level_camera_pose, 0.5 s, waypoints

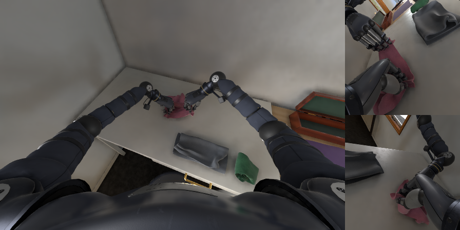R 106 553 392, -5 100 -2, -97 -5 -25, 3, tips 15 33 126, 22 49 125, 4 51 126, -13 47 121, -28 49 109. L -28 620 421, 4 100 0, -100 4 9, 1, tips 14 -35 125, 21 -50 126, 4 -51 125, -12 -47 121, -28 -49 109. Base. Head 0 57. Camera 1438, 0 84 55, 100 0 0
R526638348495600498403495475003t500500500i500500500m500500500r500500500l500500500 L493655355504600500400504509001t500500500i500500500m500500500r500500500l500500500 B500500500 E500500

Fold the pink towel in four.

R527638348495600498403494476000t502525491i498490495m501495498 L491648354504600500400504509000t503480493i498510496m501505498 B501500500
